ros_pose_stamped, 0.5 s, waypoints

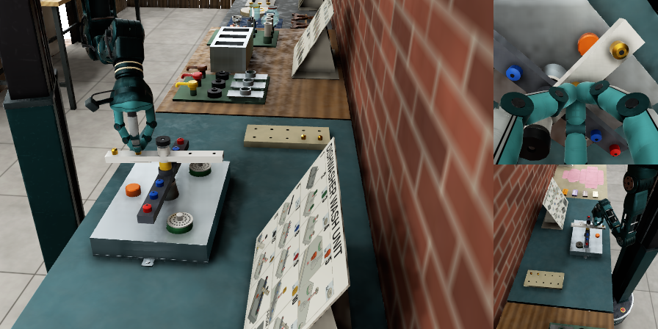R 114 -269 983, 0 -2 -100, 11 99 -2, 0, tips 0 -7 153, 7 4 153, -7 4 153. Base. Camera 85 -1323 1504, 23 84 -49, 96 -26 0
pose: {position: {x: 0.1141, y: -0.2686, z: 0.9834}, orientation: {x: -0.054, y: -0.998, z: 0.008, w: 0.001}}
gripper: {position: 0.0000}
thumb: {thumb_x: 0.0000, thumb_y: -0.0070, thumb_z: 0.1525}
index: {index_x: 0.0071, index_y: 0.0041, index_z: 0.1529}
middle: {middle_x: -0.0072, middle_y: 0.0042, middle_z: 0.1528}
base: {forward: 0.0000, left: 0.0000, turn_left: 0.000}

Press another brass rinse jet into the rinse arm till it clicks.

pose: {position: {x: 0.1153, y: -0.2679, z: 0.9829}, orientation: {x: -0.055, y: -0.998, z: -0.001, w: 0.002}}
thumb: {thumb_x: 0.0000, thumb_y: -0.0068, thumb_z: 0.1525}
index: {index_x: 0.0072, index_y: 0.0042, index_z: 0.1530}
middle: {middle_x: -0.0072, middle_y: 0.0047, middle_z: 0.1528}
base: {forward: -0.0002, left: 0.0000, turn_left: 0.000}
